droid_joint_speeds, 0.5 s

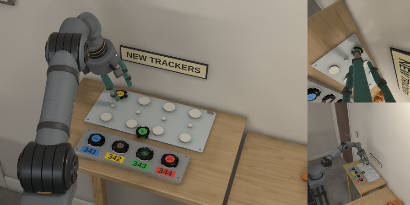R joints -16 -1 64 55 -36 57 -87, 769 127 58, 29 -19 -94, 95 20 25, 61. Torso joints 856. Base. Camera -305 -361 1104, 69 23 -69, 33 -94 1

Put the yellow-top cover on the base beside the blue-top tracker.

[0.02, -0.02, 0.22, -0.31, -0.10, 0.03, -0.29, 0.52, 0.000, 0.000, 0.000, 0.000]
